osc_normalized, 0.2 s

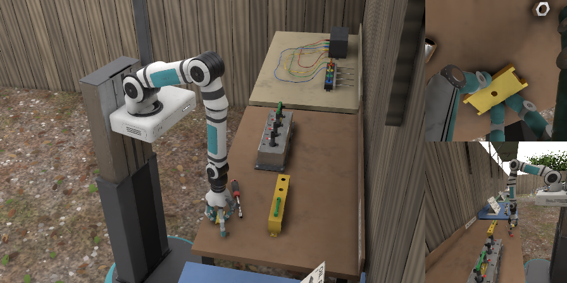R 410 -34 16, 0 0 -100, -94 -35 1, 27, tips 0 -23 146, 99 -32 140, 10 17 146, -11 19 145, -100 -32 140. Base. Camera 1183 -1250 1346, -45 70 -55, 85 52 -5

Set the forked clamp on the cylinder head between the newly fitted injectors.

[0.003, 0.025, 0.168, 0.005, -0.008, 0.042, 0.85, 0.000, 0.000, 0.000, -0.033, 0.013, 0.020, 0.013, -0.003, 0.004, 0.000, 0.000, 0.000, 0.000, 0.000, 0.000, 0.000, 0.000, 0.000]
